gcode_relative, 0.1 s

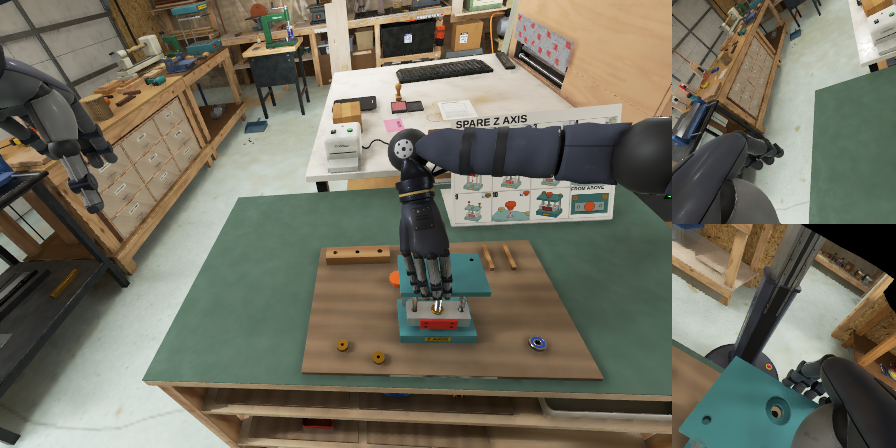R 470 -184 190, -8 -13 -99, -86 51 1, 84, tips 14 -3 125, 20 96 125, 4 97 125, -13 97 122, -27 92 108. L 584 221 497, 0 0 -100, -100 0 0, 96, tips 15 12 123, 21 -106 124, 4 -106 125, -13 -107 122, -28 -104 102. Base. Camera 188 97 646, 72 -26 -64, -44 -89 -13

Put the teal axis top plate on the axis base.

T1 G91 G1 X-0.3 Y0.3 Z-1.2 A0.0 B0.0 C0.0 S69.1
